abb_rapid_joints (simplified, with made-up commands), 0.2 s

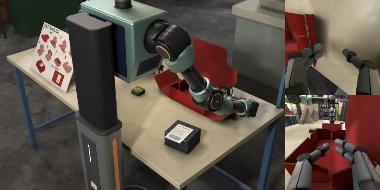R joints 25 8 40 90 -94 -31, 506 -81 83, 0 100 -9, 99 1 10, 12, tips 0 -15 146, 12 14 147, -12 14 147. L joints 15 27 78 60 -93 -92, 500 299 65, 6 -56 -83, 0 83 -56, 49, tips 0 34 145, 12 -33 147, -12 -33 147. Torso joints 766. Base. Camera -774 -1050 1048, 56 64 -52, 75 -66 -3
T_ROB_R: MoveAbsJ [25.4,7.7,39.8,90.4,-94.0,-31.0], v10, fine, tool0;
T_ROB_R: g_MoveTo 11.9;
T_ROB_R: Set_thumb [0.0,-15.1,145.6];
T_ROB_R: Set_index [11.5,13.5,146.5];
T_ROB_R: Set_middle [-11.5,14.1,146.9];
T_ROB_L: MoveAbsJ [14.7,27.2,77.7,60.4,-92.7,-92.4], v10, fine, tool0;
T_ROB_L: g_MoveTo 49.4;
T_ROB_L: Set_thumb [0.0,33.6,145.4];
T_ROB_L: Set_index [11.5,-33.1,146.6];
T_ROB_L: Set_middle [-11.5,-32.7,146.5];
Set_torso [765.6];
Set_base [0.0,0.0,0.0];

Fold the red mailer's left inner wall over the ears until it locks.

T_ROB_R: MoveAbsJ [25.5,7.6,38.6,90.9,-94.2,-31.7], v30, fine, tool0;
T_ROB_R: g_MoveTo 12.6;
T_ROB_R: Set_thumb [0.0,-16.0,146.1];
T_ROB_R: Set_index [11.5,13.9,146.7];
T_ROB_R: Set_middle [-11.5,13.6,146.8];
T_ROB_L: MoveAbsJ [14.4,26.1,74.6,60.0,-90.4,-94.7], v150, fine, tool0;
T_ROB_L: g_MoveTo 49.5;
T_ROB_L: Set_thumb [0.0,33.1,144.7];
T_ROB_L: Set_index [11.5,-33.0,146.2];
T_ROB_L: Set_middle [-11.5,-32.9,146.3];
Set_base [-0.1,0.1,0.0];
